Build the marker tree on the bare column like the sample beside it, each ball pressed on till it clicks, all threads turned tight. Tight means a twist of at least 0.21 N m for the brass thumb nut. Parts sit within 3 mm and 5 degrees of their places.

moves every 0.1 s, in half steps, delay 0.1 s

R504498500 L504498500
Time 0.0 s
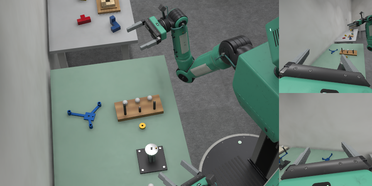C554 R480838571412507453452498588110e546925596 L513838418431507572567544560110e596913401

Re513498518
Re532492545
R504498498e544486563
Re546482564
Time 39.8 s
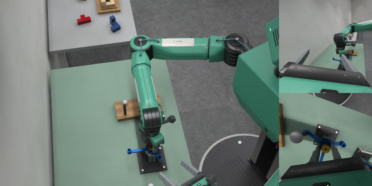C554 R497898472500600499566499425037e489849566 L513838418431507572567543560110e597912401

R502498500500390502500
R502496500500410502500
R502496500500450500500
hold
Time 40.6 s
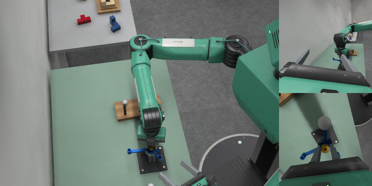C554 R497898472500600499599500490028e489848566 L513838418431507572567543560110e595913400

hold
R502498500500504500500
R502498500500538500500
R502498500500580500500
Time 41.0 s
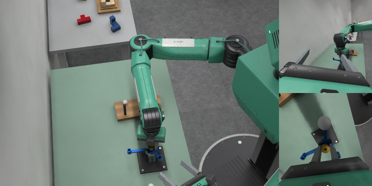C554 R497898472500600499598500478028e489848566 L513838418431507572567543560110e595913400

R502498500500602500500
R502498500500608500500
R502498500500610500500e500498498
R502498502500610500500
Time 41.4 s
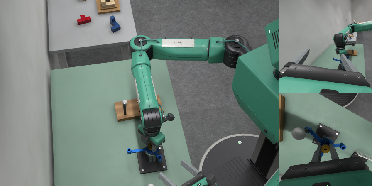C554 R497898472500600499552499415028e489848565 L513838418431507572567543560110e596913400

R502498502500608500500
R500498502500608500500
R500498502500610500500
R500498502500608500500
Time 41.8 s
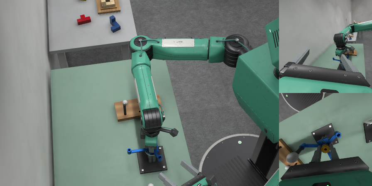C554 R497898472500600499483499401028e489849565 L513839417431507572567543560110e596913400

R502498502500608500500e500500496
R502498504500608500500
R502498504500608500500
R502498504500610500500
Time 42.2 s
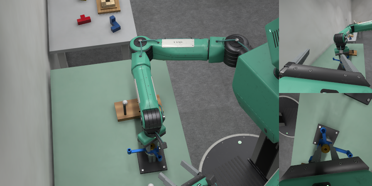C554 R497898471500600500411499454028e489849565 L513839417431507572567543560110e596913400

R502498504500610500500e500502498
R502498504500608500500
R502498504500608500500
R504498504500608500500
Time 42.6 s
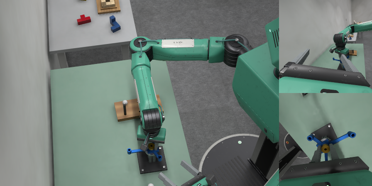C554 R497898471500600500403500525028e489850565 L513839417431507572567543560110e596913401

R504498504500608500500e500502498
R504498504500610500500
R504498504500610500500
R504498504500608500500
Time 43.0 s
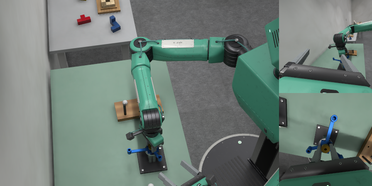C554 R497899472500600500453500588028e489850565 L513839418431507572567543560110e596913400

R504498504500608500500
R504498502500608500500e500502498
R506498502500608500500
R504498502500608500500
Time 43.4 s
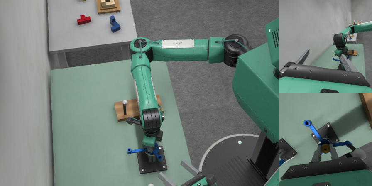C554 R497899472500600500532500595028e489852565 L513838418431507572567543560110e596913400

R504498502500608500500
R504498502500606500500e500500498
R504498500500572500500
R504498500500528500500
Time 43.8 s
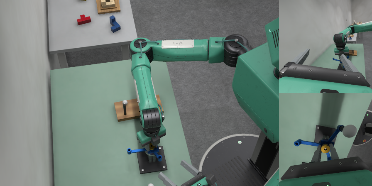C554 R497899472500600499591500542028e489852565 L513838418431507572567543560110e596913400

hold
hold
R504498500500500500510
R504498500500500500509
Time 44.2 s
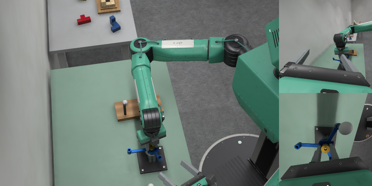C554 R497899472500600499592500539034e489852565 L513838418431507572567543560110e596913400

hold
hold
R502498502500482500500
R502498502500440500500
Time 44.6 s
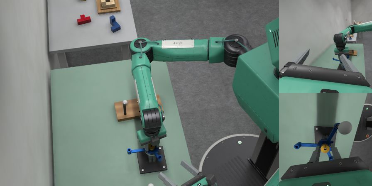C554 R497899472500600499590500544037e489852565 L513838418431507572567543560110e596913400

R502498500500406502500
R500498500500394502500
R502498500500392500500
R502498502500392500500
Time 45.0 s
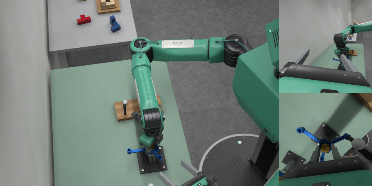C554 R497899472500600500535500594037e489852565 L513838418431507572567543560110e596913400

R502498502500392500500
R502498500500390500500
R502498500500390500500e500494496
R502498500500392500500
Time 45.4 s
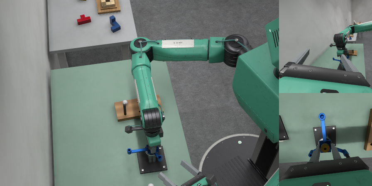C554 R497899472500600500455500589037e489851565 L513838418431507572567543560110e596913401

R502498500500392500500
R502500500500392500500
R502498500500392500500
R502498502500392500500
